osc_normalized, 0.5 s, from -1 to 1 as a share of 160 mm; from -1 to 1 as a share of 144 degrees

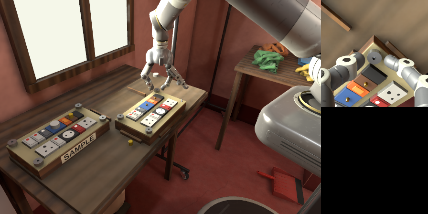R 631 86 98, -2 2 -100, -56 -83 -1, 30, tips 0 -27 176, 30 122 160, 0 26 178, -30 124 158. Camera 4 662 566, 59 -57 -57, -66 -75 7

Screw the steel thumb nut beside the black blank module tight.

[0.000, 0.004, -0.053, -0.007, -0.009, 0.151, 0.60, 0.000, 0.000, 0.000, 0.000, 0.000, 0.000, 0.000, 0.000, 0.000, 0.000, -0.009, 0.004]
